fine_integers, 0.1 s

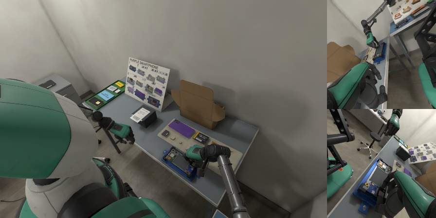R 421 -87 26, -1 1 -100, -8 100 1, 13, tips 17 27 107, 17 65 108, 6 45 63, -10 43 56, -22 42 50. L 272 233 72, 6 -12 -99, -48 87 -13, 8, tips 17 -31 106, 18 -63 107, 6 -44 74, -10 -40 66, -21 -39 60. Base. Camera 124 -321 760, 45 58 -67, 70 -70 -14
42113,-8705,2599,1193,-31261,-226,1340,1720,2693,10691,1737,6541,10807,619,4523,6286,-988,4253,5597,-2182,4173,5047,27231,23332,7177,-7698,30047,-2037,803,1720,-3067,10597,1786,-6342,10744,641,-4398,7423,-981,-3990,6642,-2131,-3877,5957,0,0,0

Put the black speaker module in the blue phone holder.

42100,-8706,2536,1188,-31262,-223,0,1716,3121,10519,1794,5996,10607,621,4448,6252,-1000,4276,5591,-2130,4132,5072,27225,23333,7177,-7698,30047,-2038,819,1725,-3029,10650,1744,-6351,10753,638,-4398,7433,-987,-3988,6646,-2066,-3870,5913,0,-5,-2
